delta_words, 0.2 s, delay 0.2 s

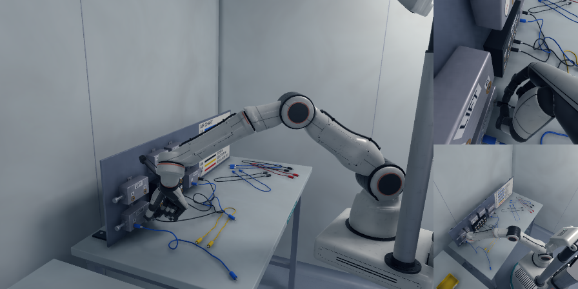R -230 582 1097, -52 85 -4, 43 31 85, 0, tips 26 53 155, 29 79 157, 9 64 88, -14 61 79, -31 60 72. Base. Camera 1471, 0 26 97, 100 -1 0

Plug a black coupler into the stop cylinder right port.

R left 5 up 4 away 2 tipaway 0t503518491i500483489m500500500r500500499l500500500 B500500500
